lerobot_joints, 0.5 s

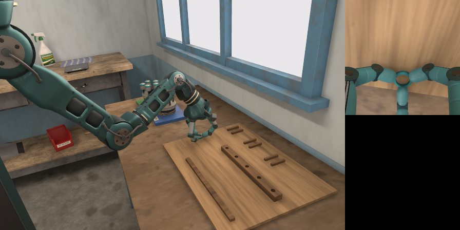R joints -25 29 88 -24 -85 -145, 552 171 16, 0 0 -100, -97 26 0, 24, tips 0 -20 135, 18 10 136, -17 10 136. Torso joints 586. Base. Camera 286 -580 498, 20 88 -43, 96 -27 -10
{"j1.pos": -25.1, "j2.pos": 29.0, "j3.pos": 88.0, "j4.pos": -24.5, "j5.pos": -84.8, "j6.pos": -144.7, "grip.pos": 16, "thumb_x.pos": 0.0, "thumb_y.pos": -19.8, "thumb_z.pos": 135.4, "index_x.pos": 17.8, "index_y.pos": 10.3, "index_z.pos": 135.6, "middle_x.pos": -17.2, "middle_y.pos": 9.9, "middle_z.pos": 135.7, "t1.pos": 585.8, "forward.pos": 0.0, "left.pos": 0.0, "turn_left.pos": 0.0}

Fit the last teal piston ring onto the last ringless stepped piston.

{"j1.pos": -31.8, "j2.pos": 35.2, "j3.pos": 89.5, "j4.pos": -24.2, "j5.pos": -91.7, "j6.pos": -148.1, "grip.pos": 6, "thumb_x.pos": 0.0, "thumb_y.pos": -15.2, "thumb_z.pos": 132.4, "index_x.pos": 10.4, "index_y.pos": 5.7, "index_z.pos": 130.7, "middle_x.pos": -10.2, "middle_y.pos": 5.9, "middle_z.pos": 131.7, "t1.pos": 585.8, "forward.pos": -0.1, "left.pos": 0.0, "turn_left.pos": 0.0}
